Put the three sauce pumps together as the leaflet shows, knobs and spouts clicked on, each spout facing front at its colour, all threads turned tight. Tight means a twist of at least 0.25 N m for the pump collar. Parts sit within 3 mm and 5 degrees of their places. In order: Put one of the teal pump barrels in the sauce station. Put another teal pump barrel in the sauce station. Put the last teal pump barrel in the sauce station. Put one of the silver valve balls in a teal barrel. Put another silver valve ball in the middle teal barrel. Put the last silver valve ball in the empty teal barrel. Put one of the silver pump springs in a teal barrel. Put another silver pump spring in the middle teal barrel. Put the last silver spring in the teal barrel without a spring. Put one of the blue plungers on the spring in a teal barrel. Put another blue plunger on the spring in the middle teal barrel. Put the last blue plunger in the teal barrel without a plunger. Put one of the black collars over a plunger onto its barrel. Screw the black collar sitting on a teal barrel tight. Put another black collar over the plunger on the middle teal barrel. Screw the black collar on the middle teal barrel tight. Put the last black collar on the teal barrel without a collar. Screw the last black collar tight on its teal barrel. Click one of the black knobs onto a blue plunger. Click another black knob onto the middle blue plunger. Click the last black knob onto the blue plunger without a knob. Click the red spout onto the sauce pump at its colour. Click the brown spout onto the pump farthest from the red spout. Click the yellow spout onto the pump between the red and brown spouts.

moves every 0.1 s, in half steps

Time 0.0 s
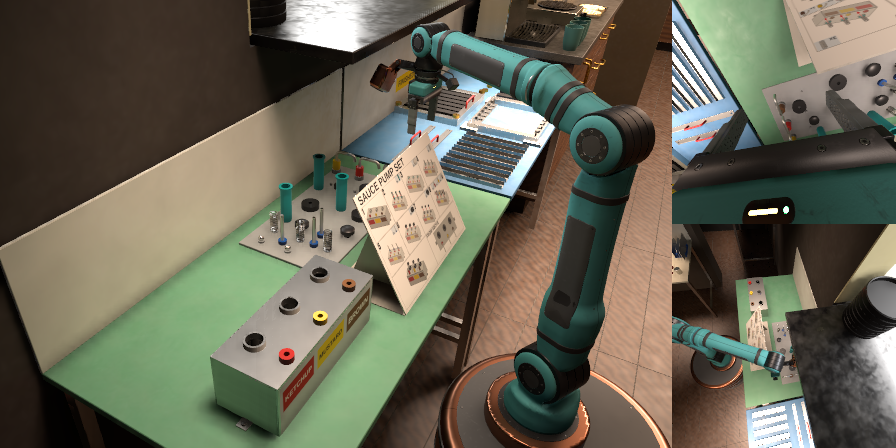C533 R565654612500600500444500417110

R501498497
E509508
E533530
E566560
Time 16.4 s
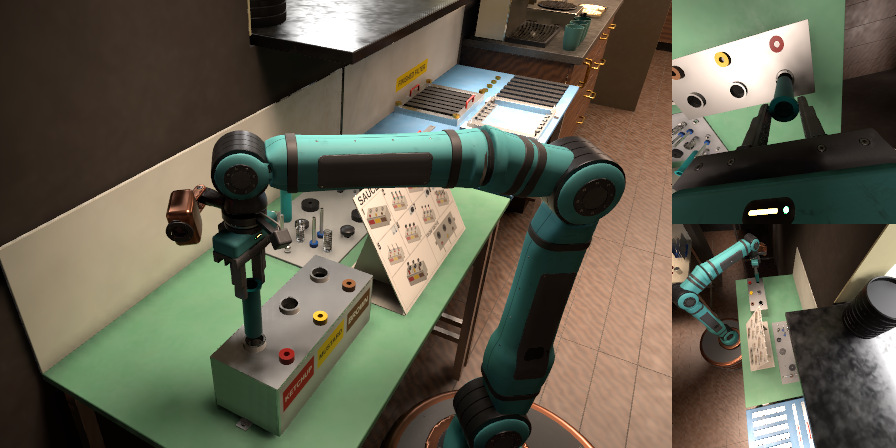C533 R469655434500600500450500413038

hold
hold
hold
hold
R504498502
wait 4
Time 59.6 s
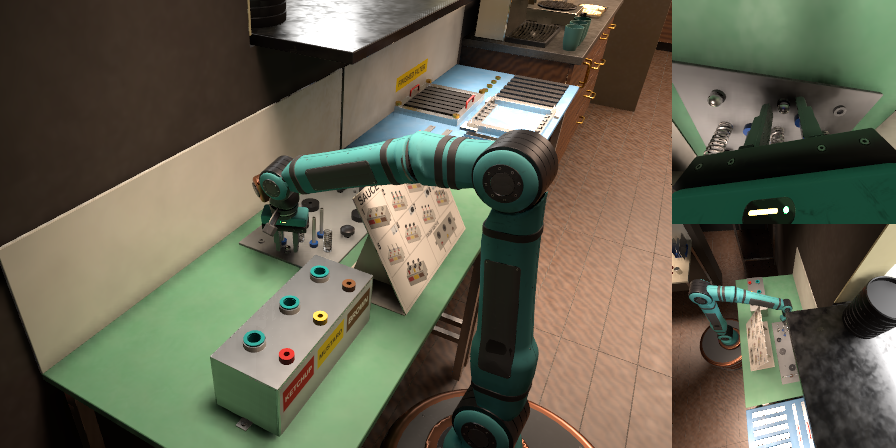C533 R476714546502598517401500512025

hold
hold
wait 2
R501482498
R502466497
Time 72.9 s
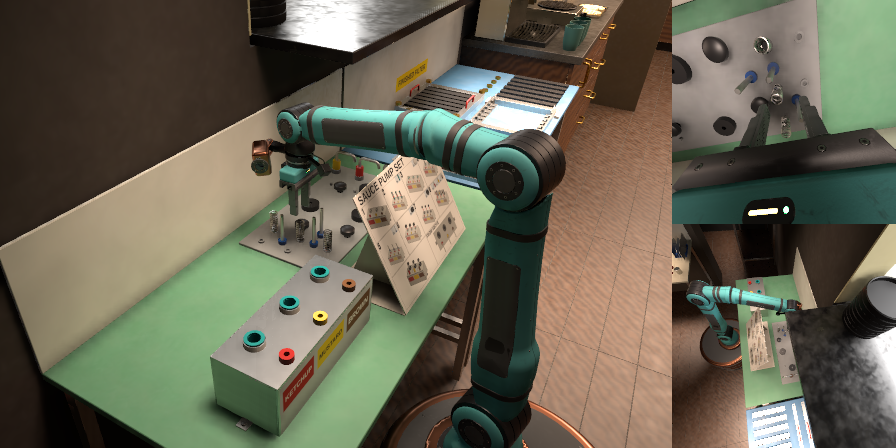C533 R484689554500600499451499413042

R496540540
R499526517
hold
hold
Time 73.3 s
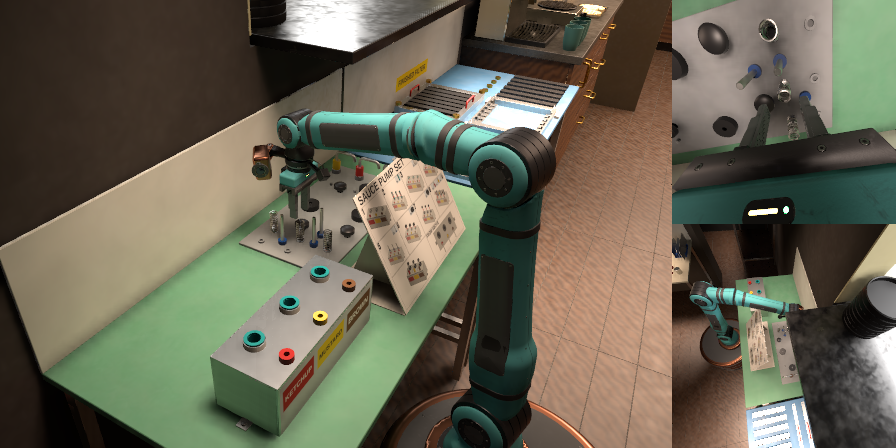C533 R483694559500600500450500413042

hold
hold
R502512499
R502524496
R504536495
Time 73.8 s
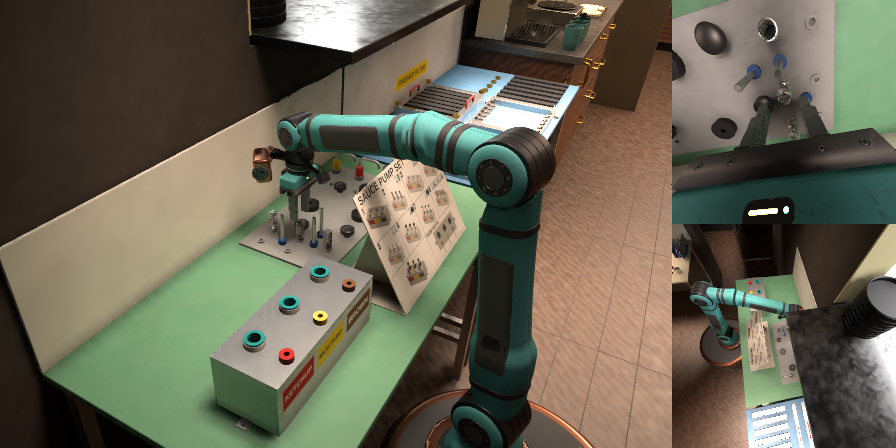C533 R483697559500600500450500413042

R504538495
R504532495
R502524496
hold
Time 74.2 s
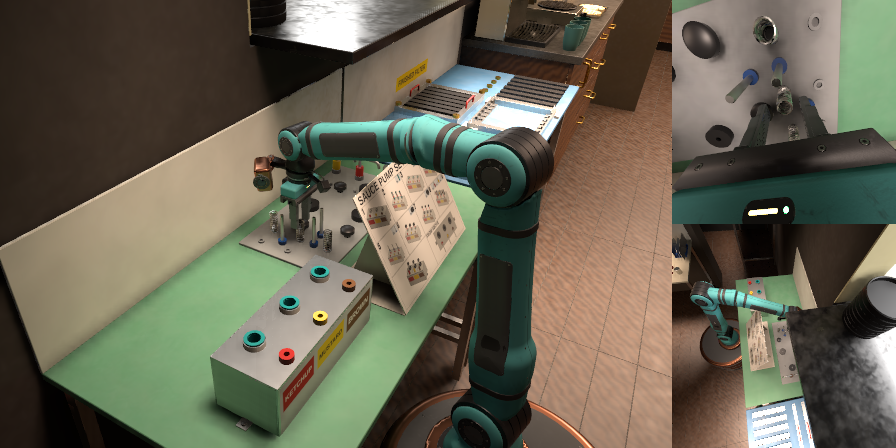C533 R484702559500600500450500413042

hold
hold
R500498500500500500460
R500498500500500500460
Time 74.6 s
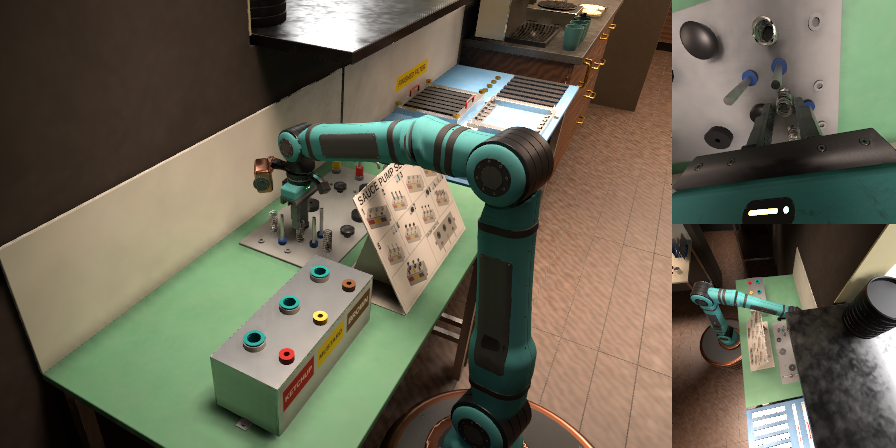C533 R484703559500600500451500413022

R500498500500500500471
hold
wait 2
R501482497
R501464497
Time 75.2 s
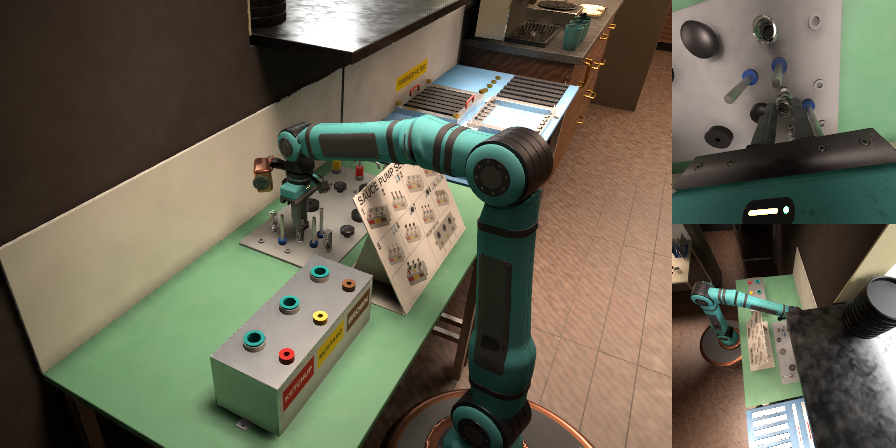C533 R484702559500600500451500413021

R501444490
R500432477
R496424452
R493422423
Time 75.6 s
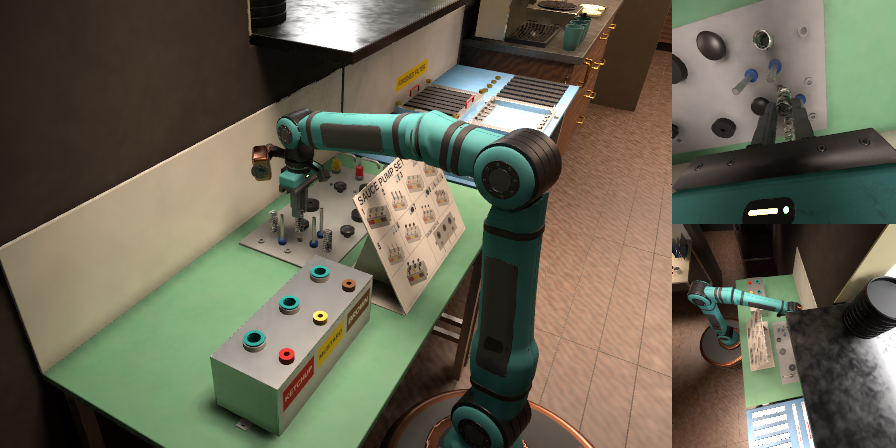C533 R483693556500600500451500413021

R490426397
R489432380
R488438372
R486444368
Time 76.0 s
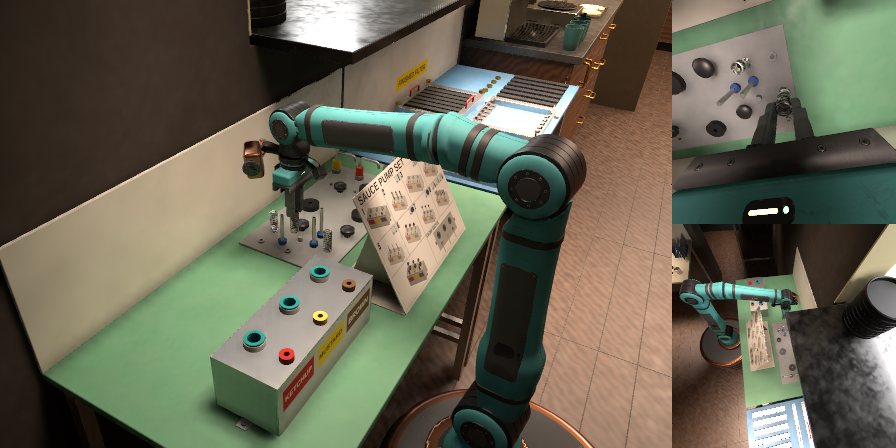C533 R481681536500600501451501413021

R487450365
R486454364
R487456361
R486458361
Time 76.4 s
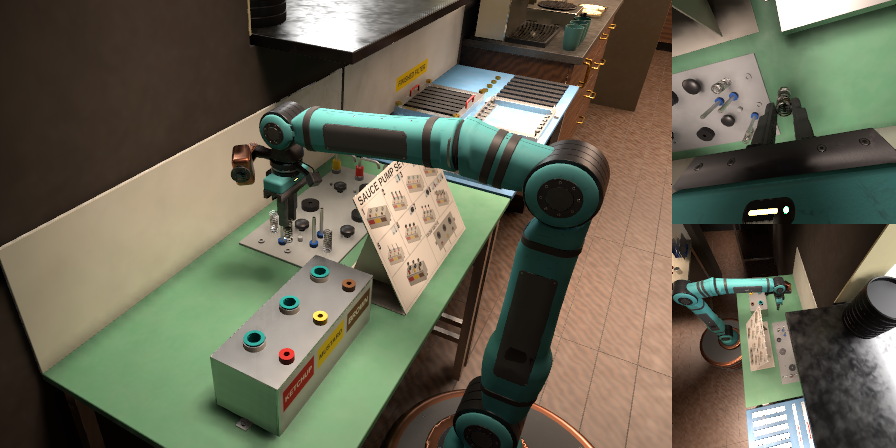C533 R479674517500600501451501413021

R487462361
R487464361
R487466361
R486468359
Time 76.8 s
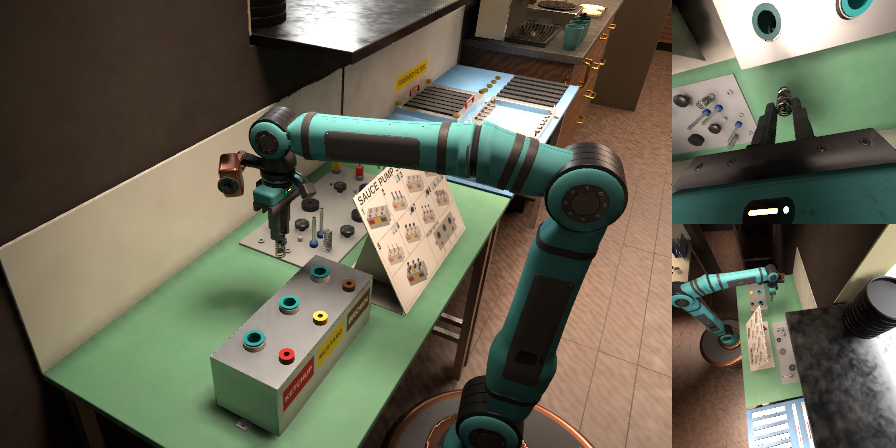C533 R476668492500600501451501413021

R486468359
R486470359
R487474359
R486478357
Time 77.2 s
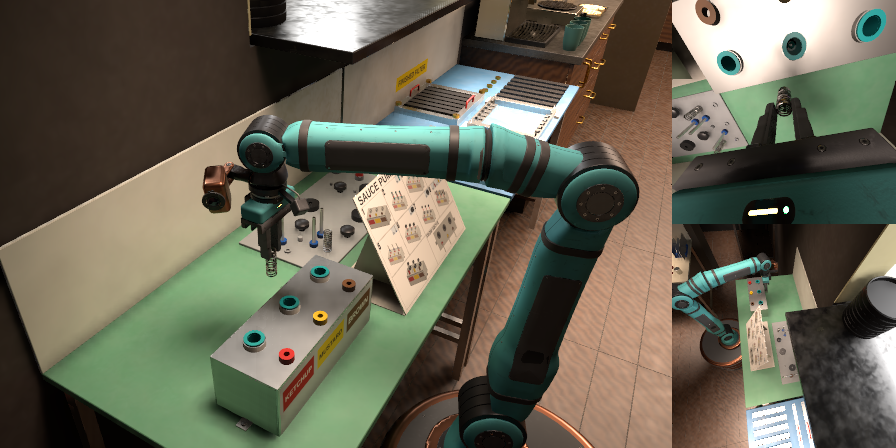C533 R474664472500600501451501413021

R486482357
R484484358
R486490364
R488498372
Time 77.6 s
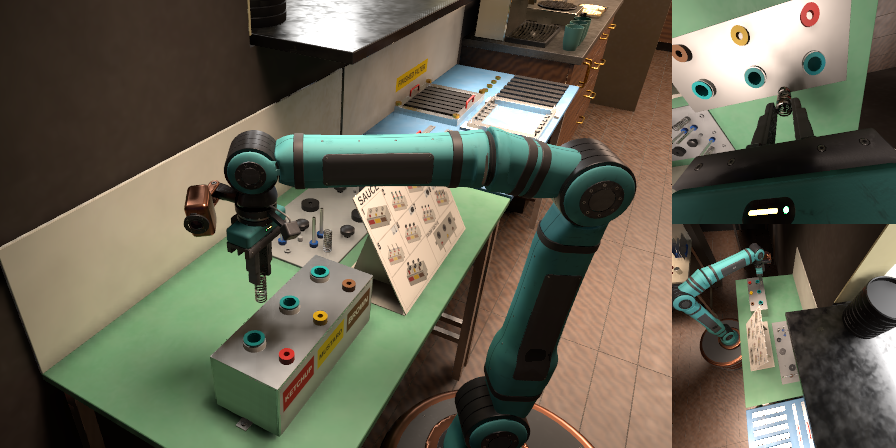C533 R471661447500600501451501413021

R489510392
R492518413
R496524443
R499522469
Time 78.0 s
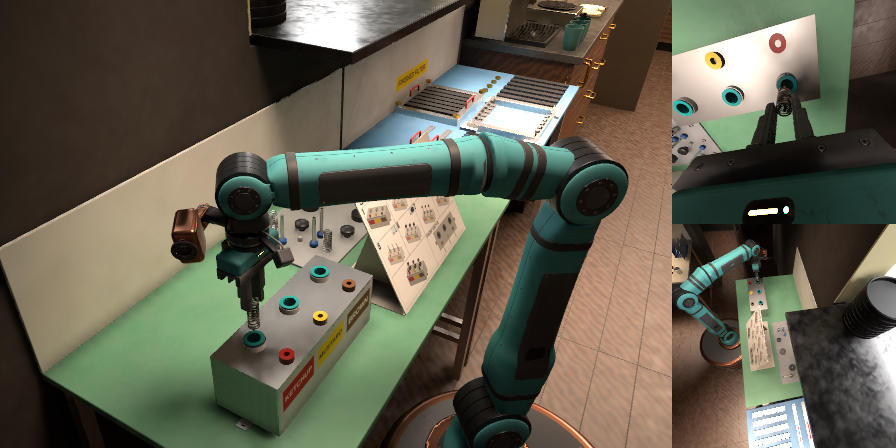C533 R470664434500600501451501413021

R501516486
hold
hold
hold
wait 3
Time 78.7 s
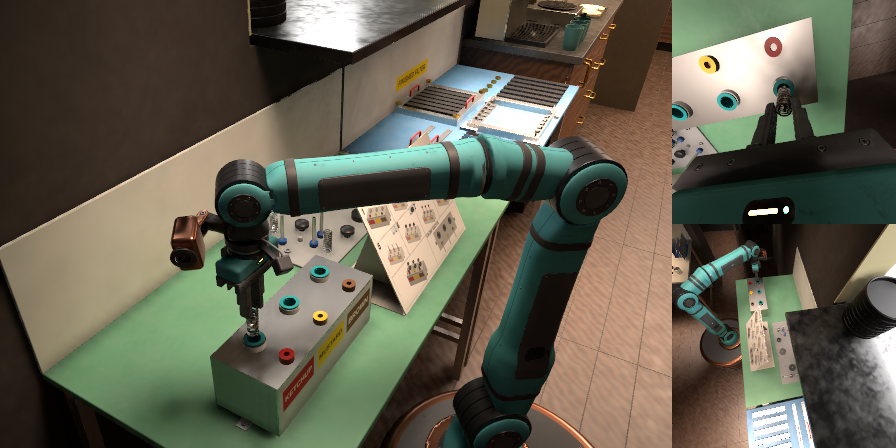C533 R470666432500600500451500413021

R504498502
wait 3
R503496501
hold
hold
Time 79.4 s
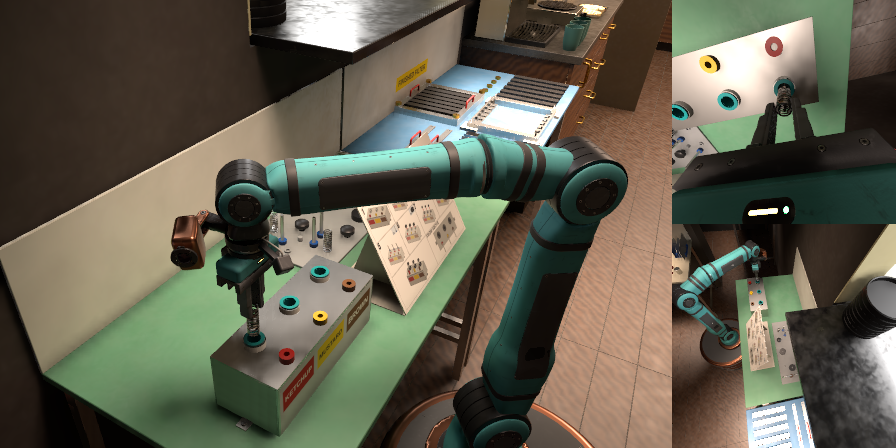C533 R470666433500600500451500413021

R503506501
R503514501
R503520501
R503520501
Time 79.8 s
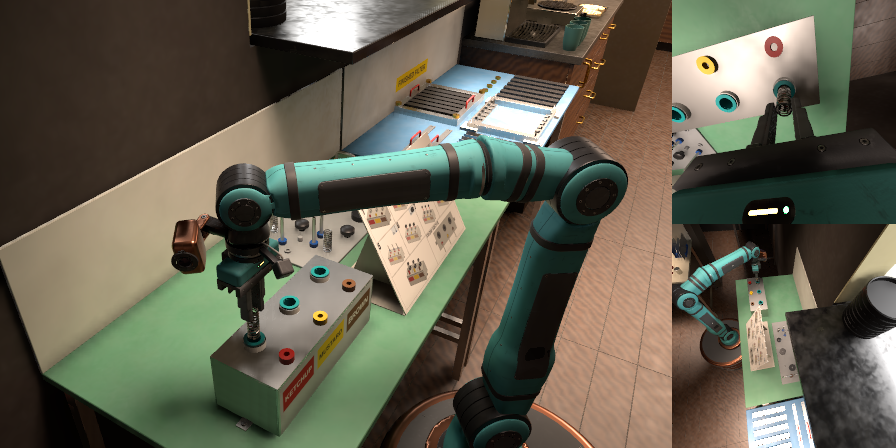C533 R470669433500600500451500413021

R503518501
R503514501
hold
hold
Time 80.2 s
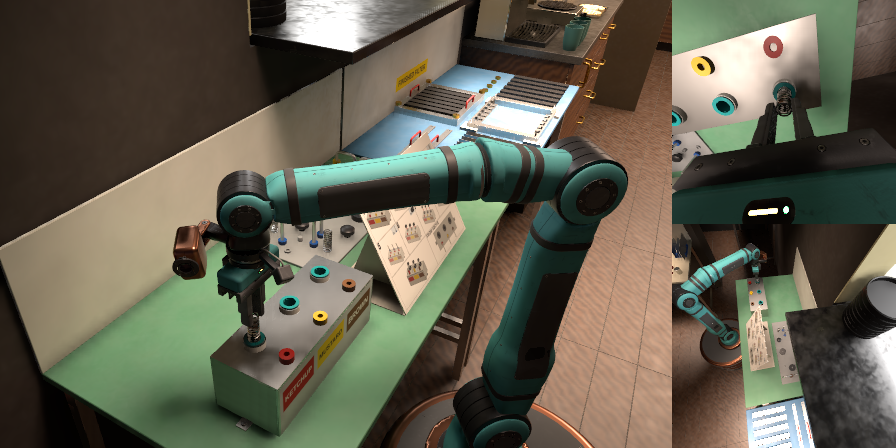C533 R470671433500600500451500413021

hold
hold
R503512501
R503530501
R502546499
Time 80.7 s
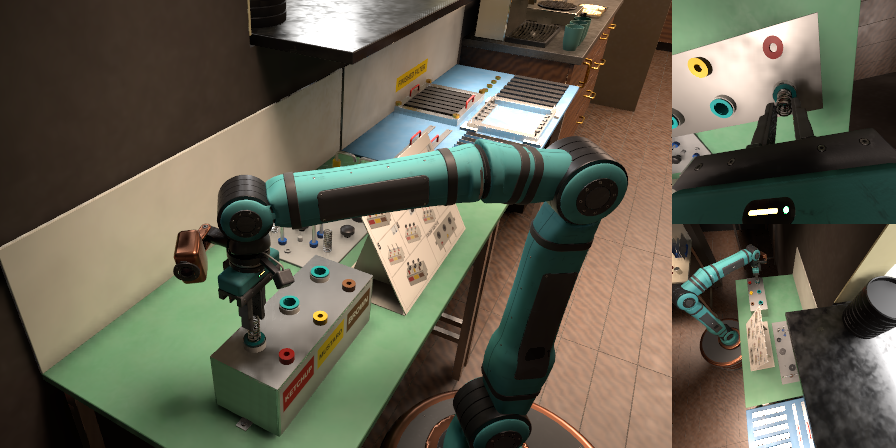C533 R470674433500600500451500413021

R502552499
R503546501
R503534501500500500512
R503518501
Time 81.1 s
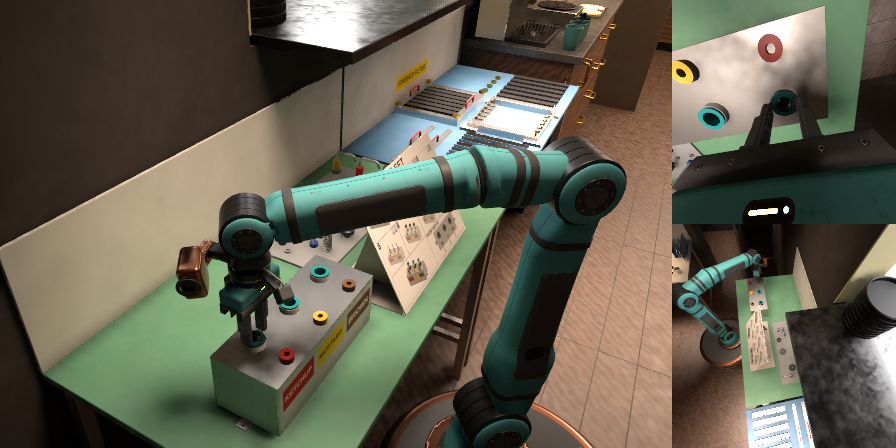C533 R470681433500600500451500413033

hold
hold
R503496501
R503482501
R503466505
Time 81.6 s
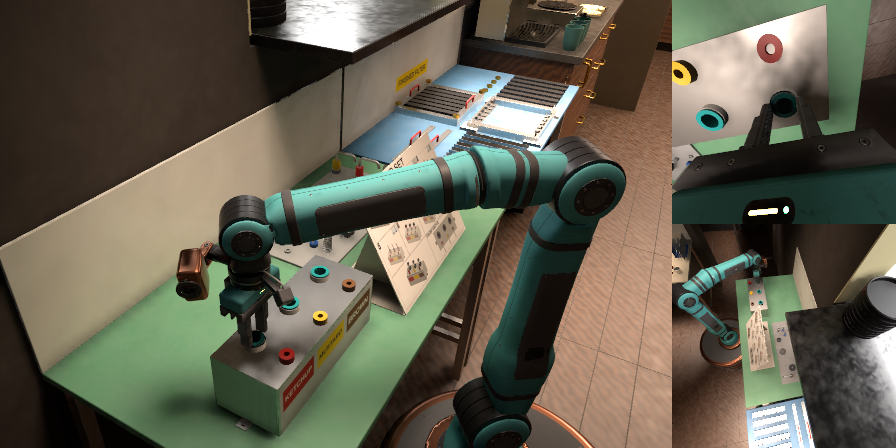C533 R470682433500600500451500413033

R506454518500502500500
R510448536500506500500
R516452565500510500500
R523458596500516500500
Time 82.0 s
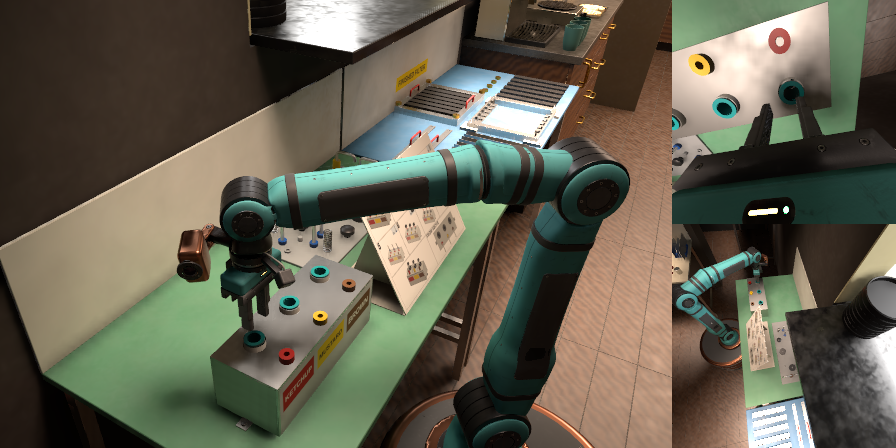C533 R471674438500600500448500414033

R530470618500518500500
R532480633500520500508
R534492639500520500500
R534498641502522499500
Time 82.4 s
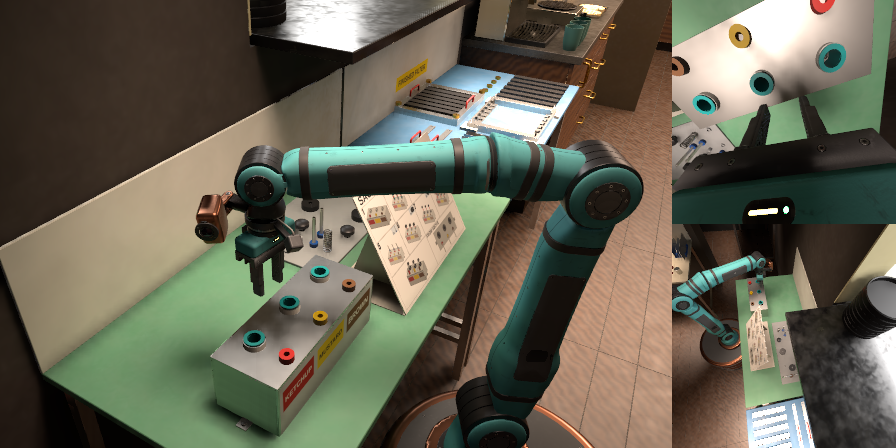C533 R475671457500600499440499420041

R536504640502522499500
R535508642501522499500
R537512641501520499500
R537514641503520500500
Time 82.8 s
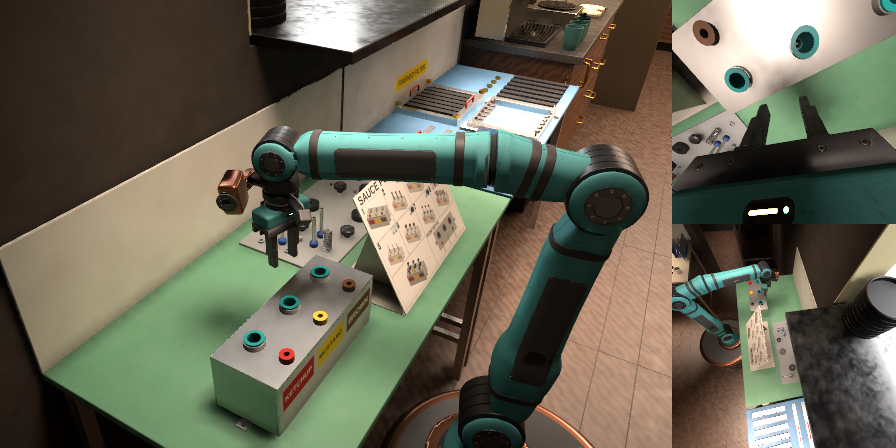C533 R480672480501600498430499428041

R537516640503520500500
R538520639503520500500
R540524639501518498500
R542526638503518500500
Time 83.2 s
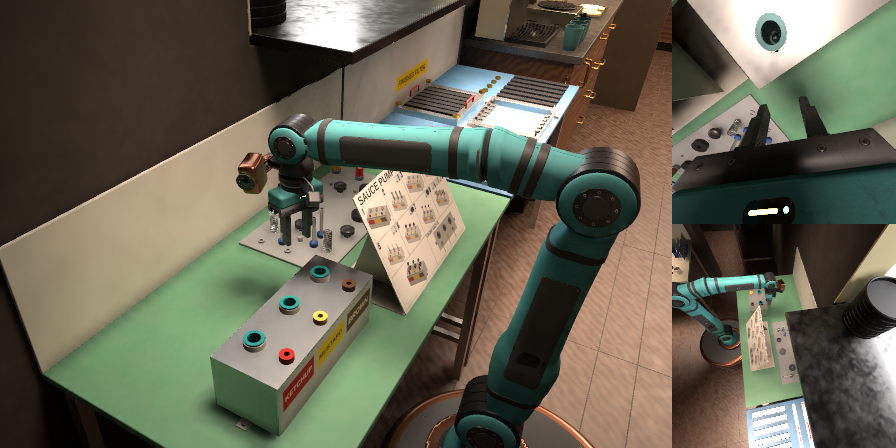C533 R485675500501600498424499435041

R543528638503516499500
R544532635503516499500
R548536634503514499500
R548540631503514499500
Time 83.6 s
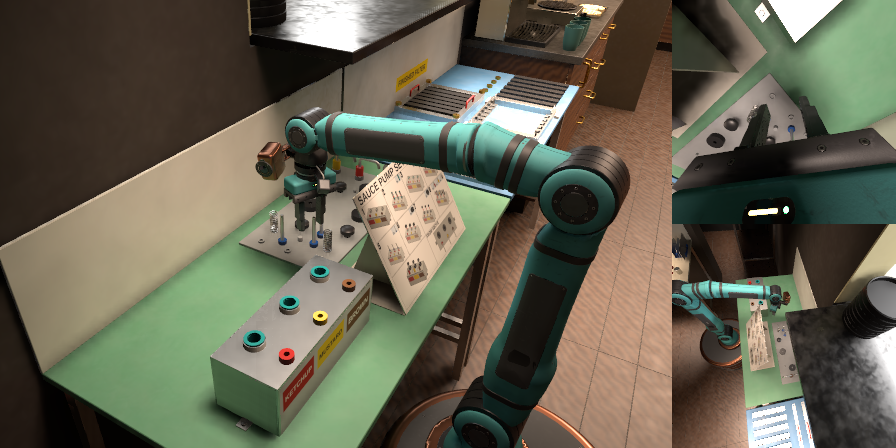C533 R492679521500600498418499443041

R550544622504512500500
R549550612504510500500
R541552591
R534550568503504499500
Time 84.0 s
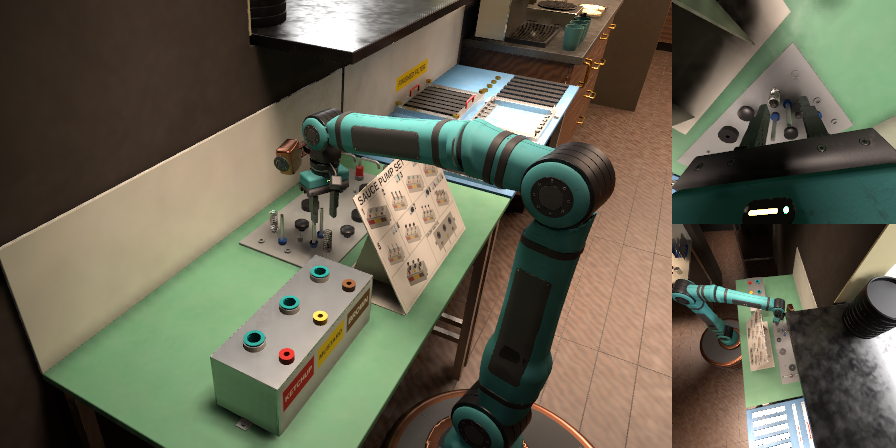C533 R500688543500600499414499449041

R522542544
R513532523
R507520508
hold
